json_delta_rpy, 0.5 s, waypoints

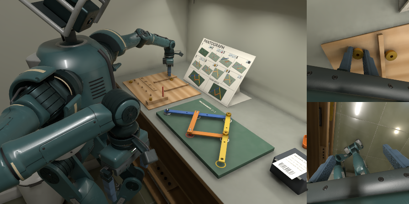R 311 -312 231, -1 0 -100, -38 -92 0, 110. L 233 784 24, 0 0 -100, 24 -97 0, 24. Base. Camera 466 -663 676, -20 83 -52, 97 22 -3

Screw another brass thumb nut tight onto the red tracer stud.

{"right": {"position": {"x": 0.2, "y": -0.4, "z": 0.3}}, "left": {"position": {"x": 17.2, "y": -61.5, "z": 52.1}, "rotation": {"roll": 0.1, "pitch": -0.3, "yaw": 0.0}, "grip": 0.00}, "base": {"forward": -0.1, "left": -0.1, "turn_left": 0.0}}
